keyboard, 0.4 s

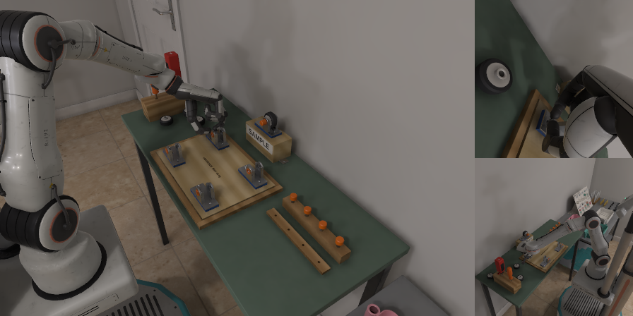R -99 629 927, 25 90 -36, 89 -6 46, 0, tips 24 52 154, 27 78 157, 9 64 89, -14 61 80, -31 59 72. Base. Camera 665, -2 62 78, 100 3 0

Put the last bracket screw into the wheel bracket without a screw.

> r15 z12 thumb 0 -9 0 index -1 11 0 middle 0 -1 8 ring 0 -1 6 little 0 -3 7
